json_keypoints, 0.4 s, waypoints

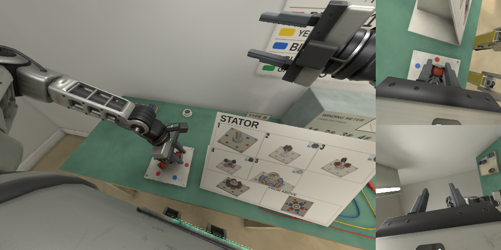R 437 -24 1218, 34 94 0, 0 0 -100, 50. L 297 110 866, 5 -47 -88, -100 -9 -1, 31. Base. Head 18 51. Camera 112 24 1303, 60 19 -78, 31 -95 0
{"right": {"points": [395.3, -137.0, 1219.0, 436.7, -24.2, 1253.4, 436.4, -24.4, 1183.5]}, "left": {"points": [291.1, 166.9, 971.6, 271.5, 107.7, 865.9, 322.5, 112.4, 866.2]}, "base": [0.0, 0.0, 0.000], "head": [0.313, 0.891]}

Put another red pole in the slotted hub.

{"right": {"points": [394.7, -136.4, 1217.7, 436.1, -24.0, 1253.2, 436.5, -23.8, 1183.3]}, "left": {"points": [291.0, 166.7, 967.7, 287.0, 109.1, 862.0, 307.0, 111.0, 862.1]}, "base": [-0.1, 0.0, 0.000]}
